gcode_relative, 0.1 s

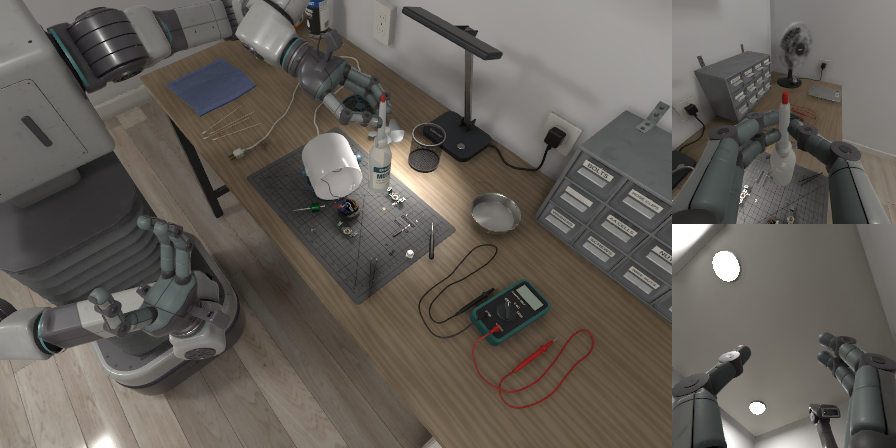R 579 119 418, 1 -2 100, -50 87 2, 75, tips 0 -46 146, 12 46 147, -12 45 147. L 511 542 344, 88 32 -34, 34 -94 0, 5, tips 0 12 146, 12 -11 146, -12 -10 147. Camera 896 172 801, -46 33 -82, 61 79 -3

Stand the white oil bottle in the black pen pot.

T1 G91 G1 X0.1 Y0.0 Z0.0 A0.0 B0.0 C0.0 S75.0
T2 G91 G1 X-6.6 Y20.4 Z-10.0 A0.1 B-0.1 C4.3 S0.0
